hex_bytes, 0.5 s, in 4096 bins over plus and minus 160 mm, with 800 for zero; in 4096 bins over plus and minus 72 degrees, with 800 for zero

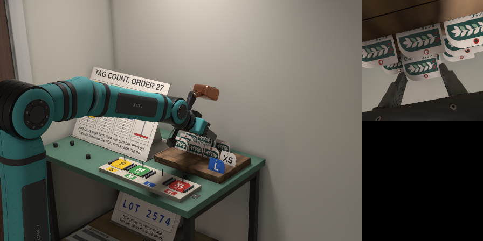R 66 706 1661, 49 63 60, -78 0 63, 60. Camera 786, -1 37 93, 100 2 0

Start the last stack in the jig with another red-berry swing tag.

8367F75087FF9707FF799
